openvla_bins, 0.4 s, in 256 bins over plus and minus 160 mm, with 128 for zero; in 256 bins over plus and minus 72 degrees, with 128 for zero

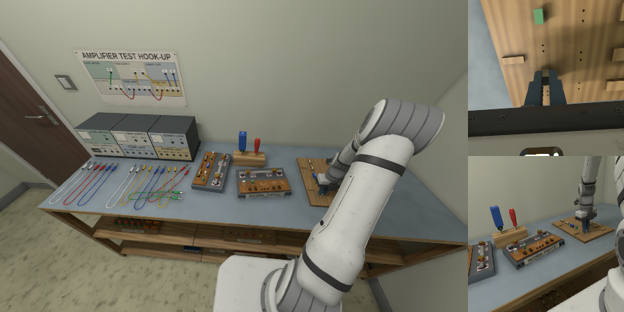R 452 187 798, 0 73 69, 100 6 -7, 8. Base. Camera 717, 0 -73 -68

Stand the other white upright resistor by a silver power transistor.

128 116 117 128 128 128 0 128 128 128
